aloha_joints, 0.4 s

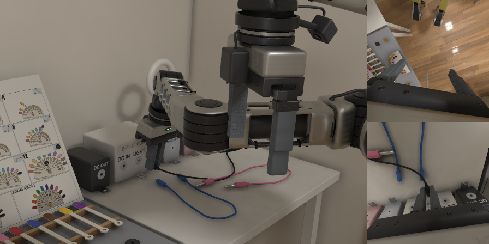R joints 88 2 90 93 -81 -81 -39, 364 -575 53, 11 -17 -98, 84 55 0, 11. L joints 143 17 -112 79 -40 98 -124, 399 62 338, 0 0 -100, 0 100 0, 110. Torso joints 289. Base. Camera 658 614 555, -28 -91 -31, -96 28 5
[2.500, 0.291, -1.947, 1.380, -0.704, 1.710, -2.164, 1.00, 1.544, 0.030, 1.564, 1.628, -1.422, -1.418, -0.672, 0.10, 0.289, 0.000, 0.000, 0.000]

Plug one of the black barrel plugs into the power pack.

[2.499, 0.291, -1.947, 1.381, -0.704, 1.708, -2.163, 1.00, 1.542, -0.100, 1.564, 1.482, -1.460, -1.391, -0.416, 0.00, 0.290, 0.000, 0.000, 0.000]
